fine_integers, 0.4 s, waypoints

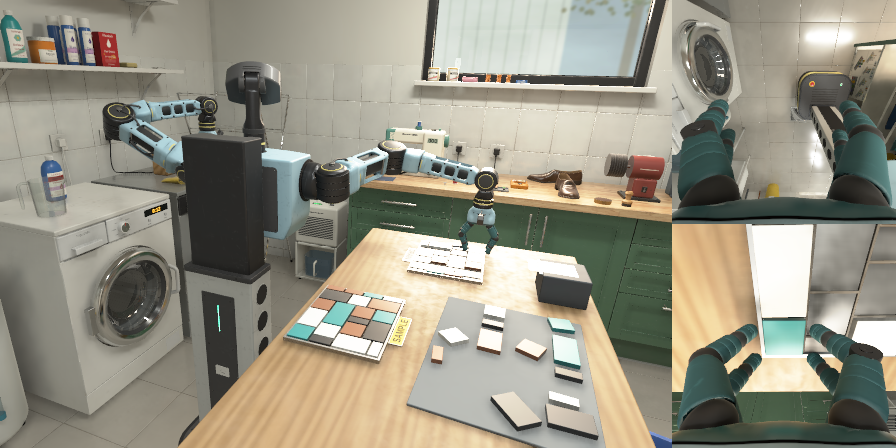R 339 -637 27, 0 0 -100, -1 100 0, 53, tips 19 -35 131, 19 34 131, -19 35 131, -19 -35 131. L 300 351 199, -1 1 -100, 0 -100 -1, 112, tips 19 66 131, 19 -66 131, -19 -66 131, -19 66 131. Base. Camera -1010 -650 522, 89 33 -32, 36 -93 3
33892,-63748,2658,-168,31386,22,5315,1894,-3490,13116,1857,3444,13063,-1857,3487,13117,-1857,-3451,13095,29955,35084,19879,-31341,-60,105,11170,1856,6610,13105,1857,-6606,13105,-1857,-6606,13105,-1857,6613,13102,0,0,0

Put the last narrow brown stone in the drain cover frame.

32797,-63710,4467,-167,31388,21,3473,1894,-2694,13078,1857,2597,13113,-1857,2600,13085,-1857,-2545,13093,29897,35044,19906,-31330,-92,112,11170,1856,6610,13105,1857,-6606,13105,-1857,-6606,13105,-1857,6613,13102,56,36,2
